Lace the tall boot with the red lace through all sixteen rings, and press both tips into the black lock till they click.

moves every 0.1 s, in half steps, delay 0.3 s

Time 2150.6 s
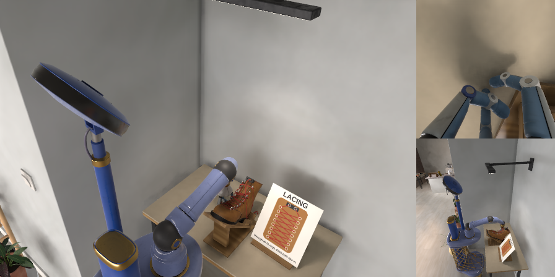C536 R528845580501600501551500414023t500527598i514508633m486508632e521734516

Rt500499498
hold
hold
hold
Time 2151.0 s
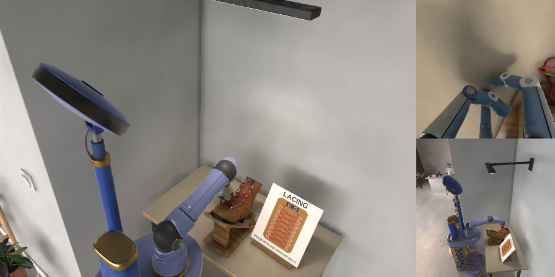C536 R528845580501600501551500414023t500527598i514508633m486508632e521734516

Rt500501500
Rt500501501
hold
Rt500501502
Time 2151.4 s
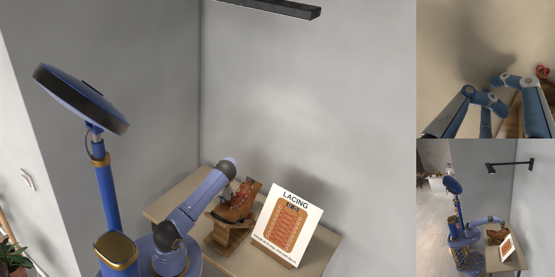C536 R528845580501600501551500414023t500526598i514508633m486508632e521734516

hold
Rt500499498
Rt500499499
Rt500499499
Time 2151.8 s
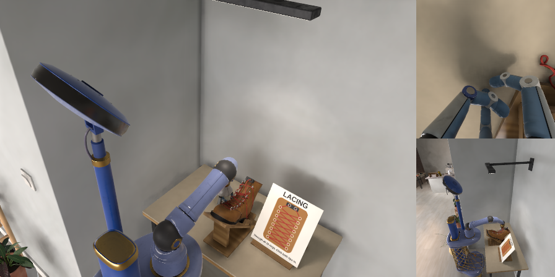C536 R528845580501600501551500414024t500528600i514508633m486508632e521734516

Rt500500499
Rt500500499
Rt500501500
Rt500500501
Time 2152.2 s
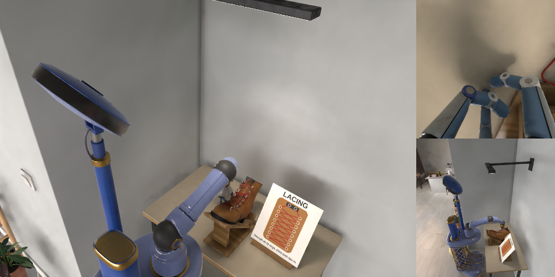C536 R528845580501600501551500414023t500527598i514508633m486508632e521734516

Rt500500502
Rt500500502
hold
Rt500500498
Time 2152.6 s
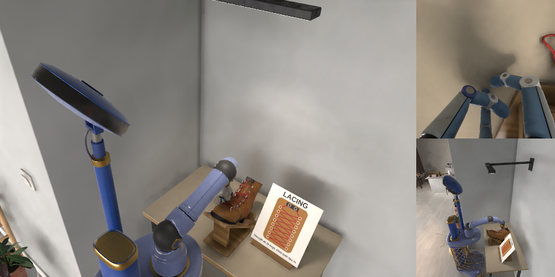C536 R528845580501600501551500414023t500527599i514508633m486508632e521734516

Rt500499498
hold
Rt500500499
hold
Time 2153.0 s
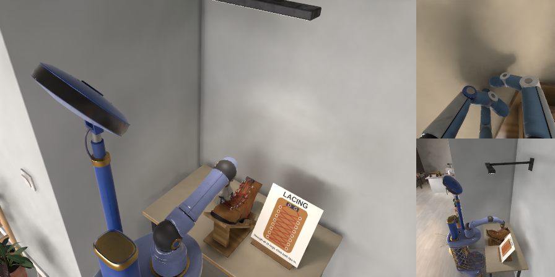C536 R528845580501600501551500414023t500527598i514508633m486508632e521734516

Rt500501500
Rt500500501
Rt500500502
Rt500500502
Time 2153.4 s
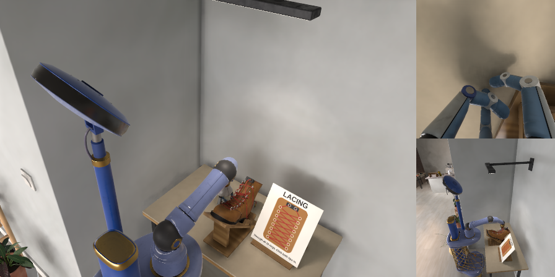C536 R528845580501600501551500414023t500527597i514508633m486508632e521734516

hold
Rt500500498
Rt500499498
hold
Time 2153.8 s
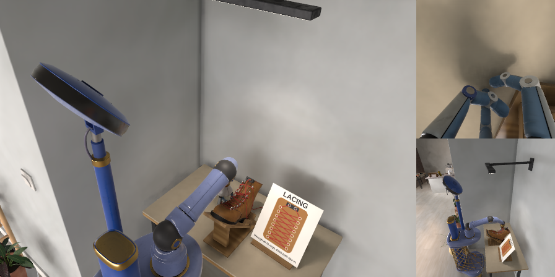C536 R528845580501600501551500414023t500527600i514508633m486508632e521734516

hold
hold
Rt500501500
Rt500501501
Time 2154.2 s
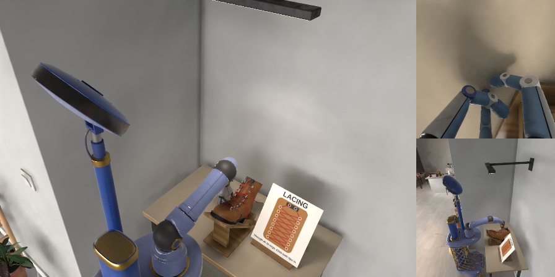C536 R528845580501600501551500414023t500526598i514508633m486508632e521734516

hold
Rt500501502
hold
Rt500499498
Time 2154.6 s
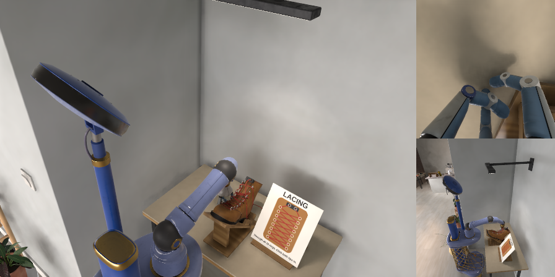C536 R528845580501600501551500414023t500527598i514508633m486508632e521734516

Rt500499499
Rt500499499
Rt500500499
Rt500500499
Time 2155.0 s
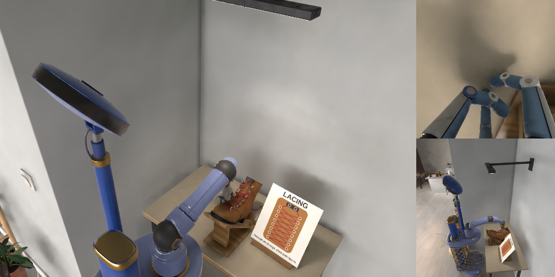C536 R528845580501600501551500414023t500527598i514508633m486508632e521734516

Rt500501500
Rt500500501
Rt500500502
Rt500500502
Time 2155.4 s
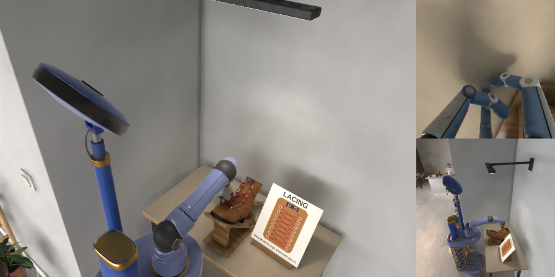C536 R528845580501600501551500414023t500527597i514508633m486508632e521734516

hold
Rt500500498
Rt500499498
hold
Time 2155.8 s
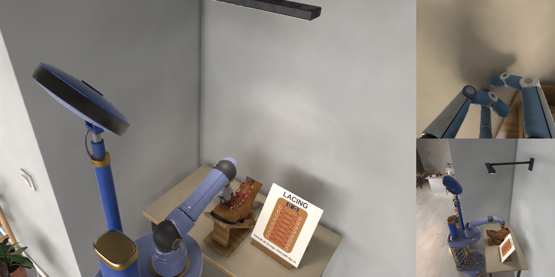C536 R528845580501600501551500414023t500527600i514508633m486508632e521734516

hold
hold
Rt500501500
Rt500501501
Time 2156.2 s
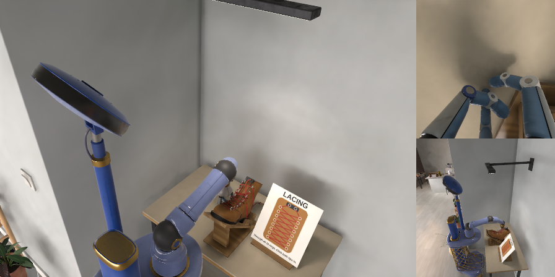C536 R528845580501600501551500414023t500526598i514508633m486508632e521734516

hold
Rt500501502
hold
Rt500499498
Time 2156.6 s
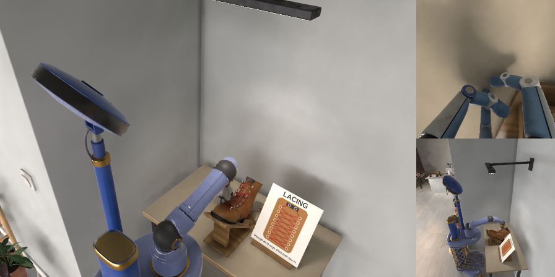C536 R528845580501600501551500414023t500527599i514508633m486508632e521734516

Rt500499499
Rt500499499
Rt500500499
Rt500500499
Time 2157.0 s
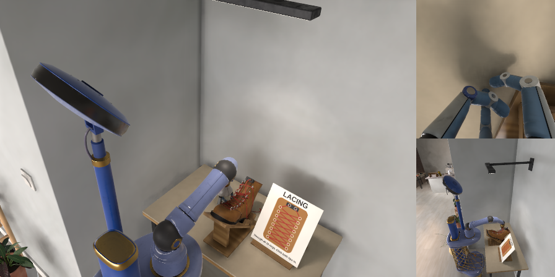C536 R528845580501600501551500414023t500527598i514508633m486508632e521734516

Rt500501500
Rt500500501
Rt500500502
Rt500500502
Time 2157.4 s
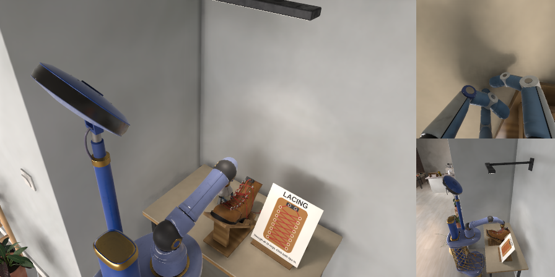C536 R528845580501600501551500414023t500527597i514508633m486508632e521734516

hold
Rt500500498
Rt500499498
hold
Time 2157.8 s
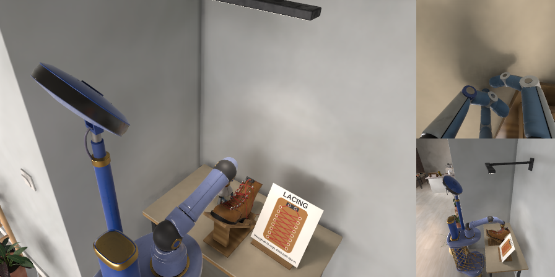C536 R528845580501600501551500414023t500527600i514508633m486508632e521734516

hold
hold
Rt500501500
Rt500501501
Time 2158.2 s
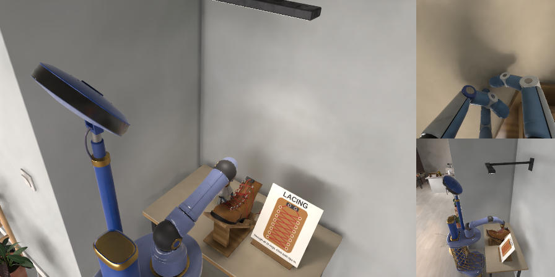C536 R528845580501600501551500414023t500526598i514508633m486508632e521734516

hold
Rt500501502
hold
Rt500499498
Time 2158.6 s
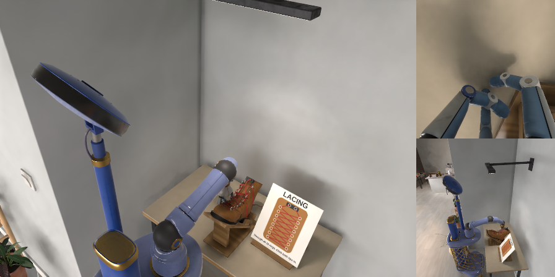C536 R528845580501600501551500414023t500527599i514508633m486508632e521734516

Rt500499499
Rt500499499
Rt500500499
Rt500500499
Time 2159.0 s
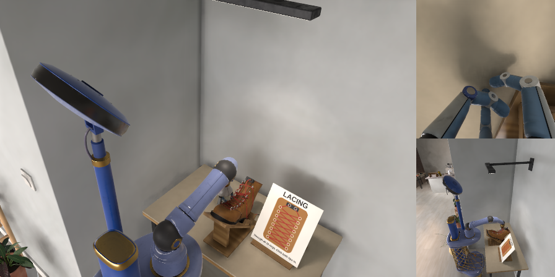C536 R528845580501600501551500414023t500527598i514508633m486508632e521734516

hold
Rt500500501
Rt500500502
Rt500501502
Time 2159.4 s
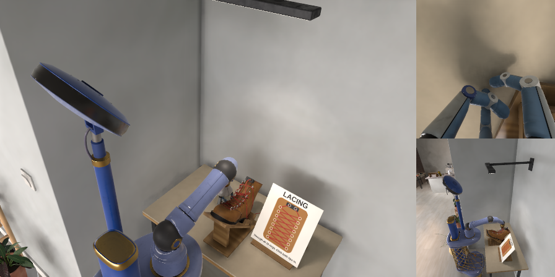C536 R528845580501600501551500414023t500527597i514508633m486508632e521734516

hold
Rt500500498
Rt500499499
Rt500499499
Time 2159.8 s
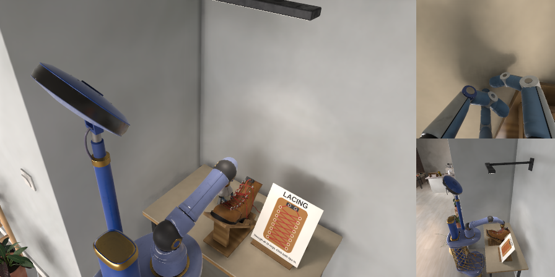C536 R528845580501600501551500414024t500528600i514508633m486508632e521734516

Rt500499499
Rt500500499
Rt500501500
hold
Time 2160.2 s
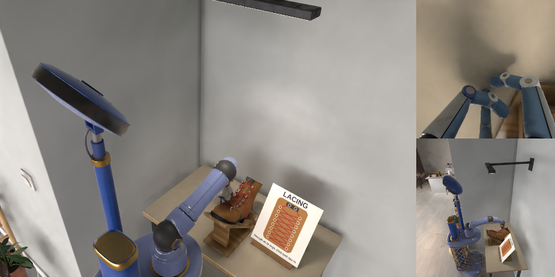C536 R528845580501600501551500414023t500527598i514508633m486508632e521734516

Rt500501502
Rt500500502
hold
Rt500499499
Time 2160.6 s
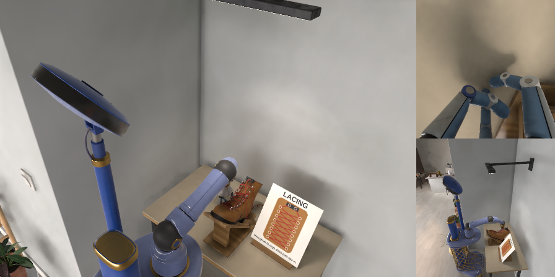C536 R528845580501600501551500414024t500528598i514508633m486508632e521734516

Rt500499499
Rt500499499
Rt500500499
hold
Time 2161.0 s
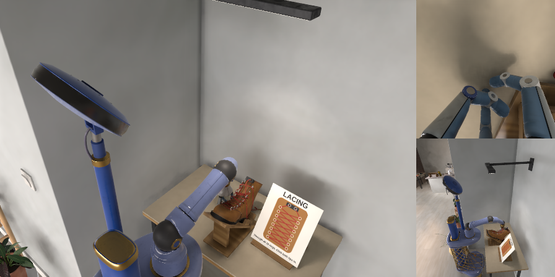C536 R528845580501600501551500414023t500527599i514508633m486508632e521734516

hold
Rt500500501
hold
Rt500501502
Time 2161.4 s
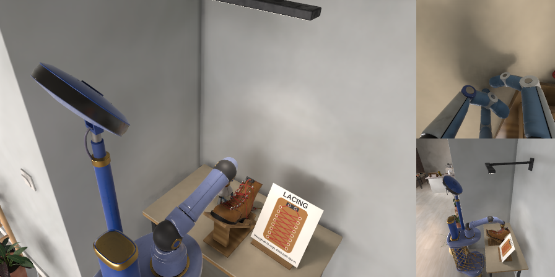C536 R528845580501600501551500414023t500527598i514508633m486508632e521734516

hold
Rt500500498
Rt500499499
Rt500499499
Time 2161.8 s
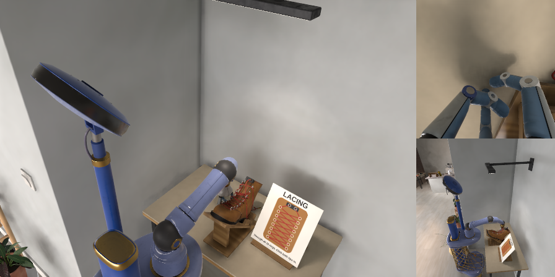C536 R528845580501600501551500414024t500528600i514508633m486508632e521734516

Rt500499499
Rt500500499
Rt500501500
Rt500501501
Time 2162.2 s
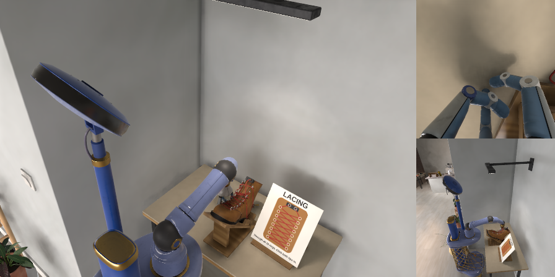C536 R528845580501600501551500414023t500527598i514508633m486508632e521734516

Rt500501502
Rt500500502
hold
Rt500499499
